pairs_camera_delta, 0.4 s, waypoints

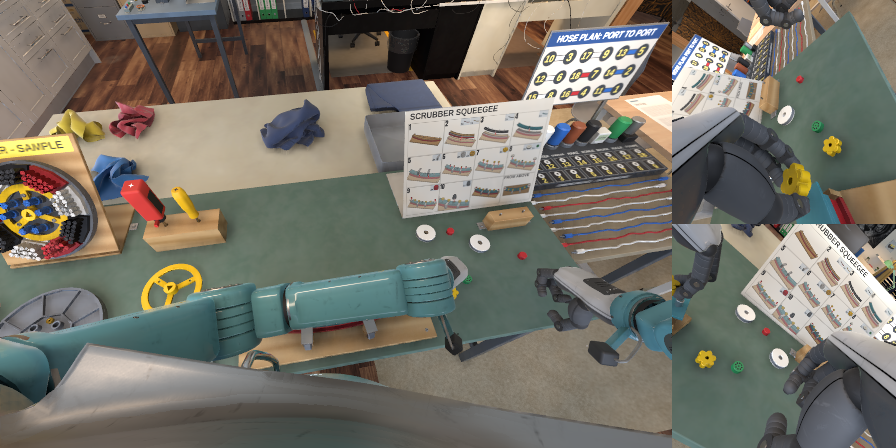R 387 151 514, 0 57 82, -4 -82 57, 13, tips 17 27 106, 17 67 108, 7 44 74. L 200 130 574, -6 45 89, -80 51 -31, 19, tips 15 -29 125, 25 -65 126, 6 -61 124. Base. Camera 682, 0 -58 -82

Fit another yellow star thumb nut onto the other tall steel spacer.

R: position x=+0 y=+0 z=+0 rotation rx=+0.1 ry=+0.0 rz=+0.0 grip=+1 thumb thumb_x=+0 thumb_y=+0 thumb_z=+0 index index_x=+0 index_y=+0 index_z=+0 middle middle_x=+0 middle_y=+0 middle_z=-1 | L: position x=+0 y=+0 z=+0 rotation rx=+0.1 ry=-0.2 rz=+0.1 grip=-15 thumb thumb_x=+2 thumb_y=-14 thumb_z=-3 index index_x=-2 index_y=+11 index_z=-3 middle middle_x=+0 middle_y=+3 middle_z=-1 | base forward=-22 left=-25 turn_left=+11.7
